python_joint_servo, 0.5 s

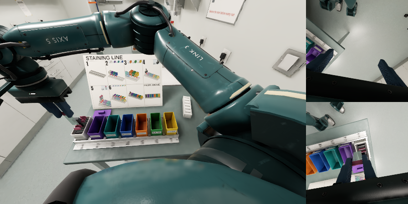R joints 111 -1 -100 75 -67 86 -76, 446 79 198, 0 1 -100, 52 85 1, 25. L joints -16 122 45 128 129 -89 55, 299 250 277, 0 0 -100, 0 100 0, 110. Torso joints 446. Base. Head -34 45. Camera 97 -46 467, 59 -40 -70, -57 -82 0
right.servo_j([1.934, -0.014, -1.743, 1.304, -1.169, 1.496, -1.319])
right.gripper.move(0.025)
left.servo_j([-0.286, 2.125, 0.787, 2.230, 2.253, -1.561, 0.955])
left.gripper.move(0.110)
torso.move(0.446)
base.move(0.000, 0.000, 0.000)
head.move(-0.601, 0.778)

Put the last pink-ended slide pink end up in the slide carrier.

right.servo_j([1.856, -0.072, -1.786, 1.260, -1.229, 1.427, -1.327])
right.gripper.move(0.022)
left.servo_j([-0.286, 2.124, 0.787, 2.231, 2.253, -1.560, 0.955])
